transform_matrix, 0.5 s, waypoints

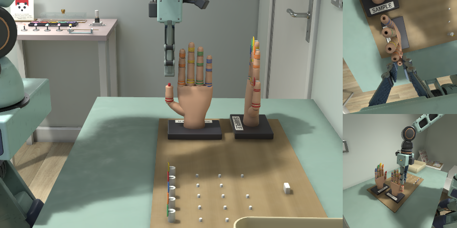R 363 323 191, 0 0 -100, 7 -100 0, 16. Base. Camera 456 -952 546, -6 93 -35, 100 7 0
matrix: 0.997 0.072 -0.003 0.363 0.072 -0.997 -0.004 0.323 -0.003 0.004 -1.000 0.191; gripper: 0.016
base: 0.000 0.000 0.000

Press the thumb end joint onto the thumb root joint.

matrix: 0.997 0.079 0.003 0.363 0.079 -0.997 0.000 0.323 0.003 0.000 -1.000 0.169; gripper: 0.000
